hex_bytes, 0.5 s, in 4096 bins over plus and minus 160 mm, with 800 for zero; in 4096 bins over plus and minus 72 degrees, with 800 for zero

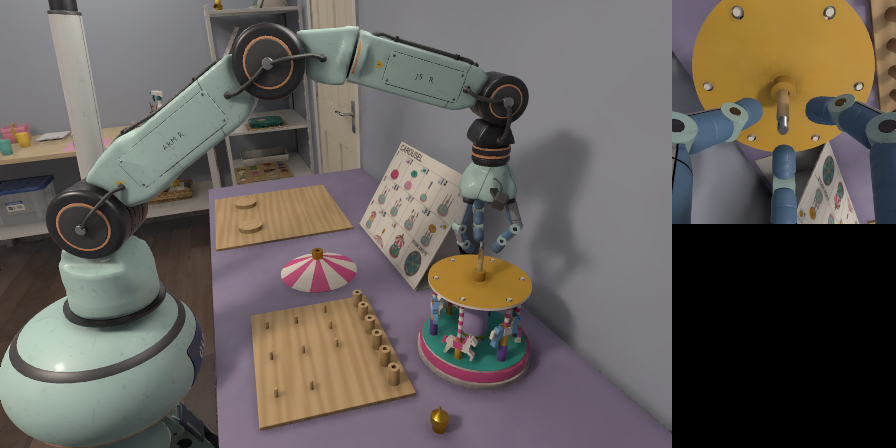R 242 370 688, 0 100 0, -81 0 59, 36, tips 0 -26 147, 23 13 147, -23 13 147. Base. Camera 616, -2 42 91, 100 5 0

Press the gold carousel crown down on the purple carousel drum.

7FF7FFAA2800800800BF7800800800800800800800800800800800800
